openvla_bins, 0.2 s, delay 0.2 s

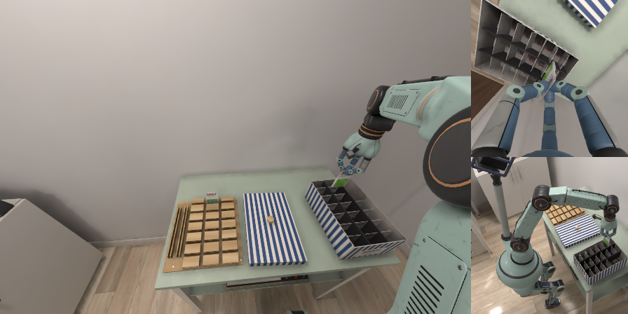R 408 48 574, 1 77 63, -12 -63 77, 0, tips 0 -10 146, 6 3 146, -6 3 146. Base. Camera 622, 0 -77 -64

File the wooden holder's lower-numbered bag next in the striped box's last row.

152 133 137 128 128 128 1 128 128 128 128 128 128 128 128 128 128 128 128
